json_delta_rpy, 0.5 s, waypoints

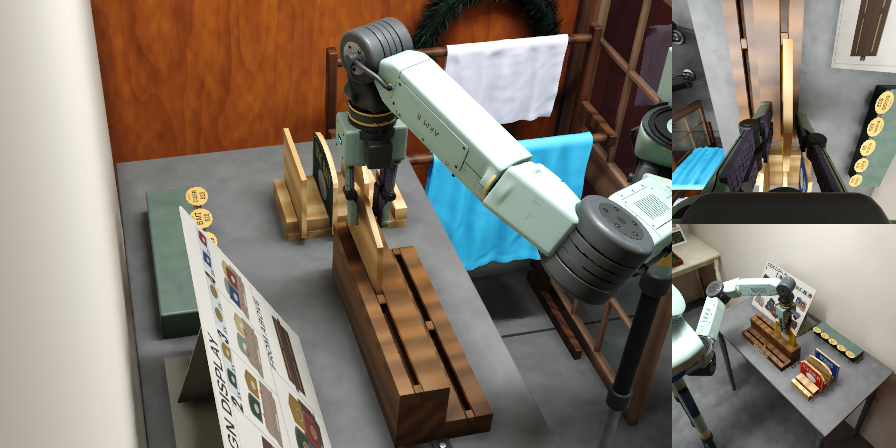R 657 -66 184, 0 1 -100, 100 0 0, 26. Base. Camera 971 972 1006, -20 -76 -62, -97 23 2

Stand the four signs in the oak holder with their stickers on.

{"arm": {"position": {"x": 1.1, "y": -23.2, "z": 74.8}}}
